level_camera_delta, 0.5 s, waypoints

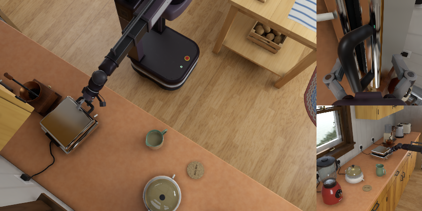R -399 1227 359, -54 59 -60, -40 -81 -43, 70. Camera 1319, -1 96 29, 100 1 0

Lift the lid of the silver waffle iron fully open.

R498492499501500499500
